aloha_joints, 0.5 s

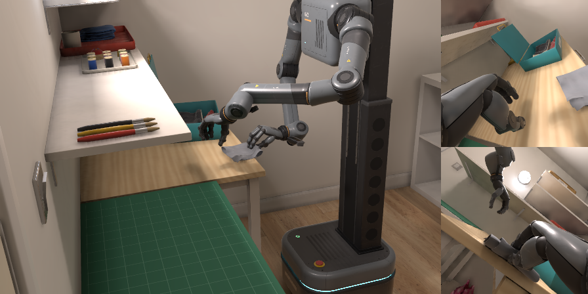R joints 7 25 -81 73 -90 -77 132, 392 -15 802, 82 5 -58, 57 4 82, 0, tips 16 38 124, 24 53 125, 6 54 127, -13 48 121. L joints 28 52 -43 100 81 -38 -31, 582 125 918, 12 -23 -97, -48 84 -26, 40, tips 17 -18 124, 26 -75 125, 6 -75 124, -15 -76 121. Torso joints 756. Base. Camera 979 1785 1581, -22 -90 -38, -96 27 -6
[0.489, 0.909, -0.750, 1.748, 1.422, -0.667, -0.547, 0.42, 0.017, -0.018, 0.124, 0.026, -0.075, 0.125, 0.006, -0.075, 0.124, -0.015, -0.076, 0.121, 0.115, 0.432, -1.415, 1.266, -1.577, -1.350, 2.302, 0.00, 0.016, 0.038, 0.124, 0.024, 0.053, 0.125, 0.006, 0.054, 0.127, -0.013, 0.048, 0.121, 0.756, 0.000, 0.000, 0.000]

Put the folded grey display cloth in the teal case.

[0.488, 0.909, -0.750, 1.748, 1.422, -0.667, -0.548, 0.42, 0.017, -0.018, 0.124, 0.026, -0.075, 0.125, 0.006, -0.075, 0.125, -0.015, -0.076, 0.121, 0.081, 0.526, -1.353, 1.550, -1.423, -1.241, 2.077, 0.01, 0.021, 0.067, 0.111, 0.023, 0.037, 0.118, 0.006, 0.041, 0.120, -0.013, 0.047, 0.120, 0.756, 0.000, 0.000, 0.000]
